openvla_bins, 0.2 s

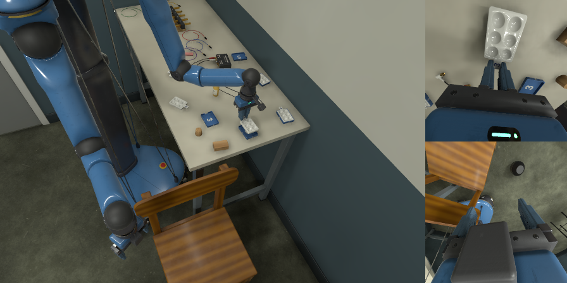R -258 327 913, -6 60 80, -56 64 -52, 94. L 140 -118 1283, -5 60 80, -89 34 -31, 14. Base. Camera 1000, 6 -60 -80

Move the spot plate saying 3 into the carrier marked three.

128 128 128 128 128 128 255 127 127 128 128 128 128 0 128 128 128
